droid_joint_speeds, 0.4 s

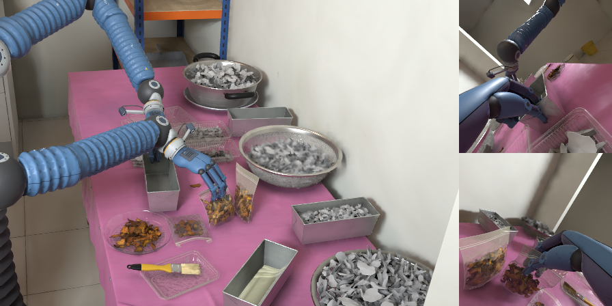R joints 97 -2 -98 83 -155 87 -62, 825 301 98, 48 18 -86, 84 -35 40, 0, tips 15 32 144, 24 46 144, 6 46 144, -10 42 138. L joints 29 103 -46 127 1 16 76, 536 427 52, 33 -36 -88, -58 66 -48, 1, tips 15 -34 144, 23 -48 142, 6 -50 141, -9 -36 58. Torso joints 238. Camera 1407 -884 955, -37 79 -49, 89 46 6

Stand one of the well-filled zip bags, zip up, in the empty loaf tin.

[0.17, 0.13, 0.14, 0.13, 0.16, -0.14, -0.26, 1.00, 0.000, 0.000, 0.000, 0.000, -0.003, 0.001, 0.000, 0.000, 0.000, 0.000, 0.000, 0.000, 0.00, 0.01, 0.00, 0.00, 0.00, 0.00, 0.00, 1.00, 0.000, 0.000, 0.000, 0.000, 0.000, 0.000, 0.000, 0.000, 0.000, 0.000, 0.000, 0.000, -0.003]
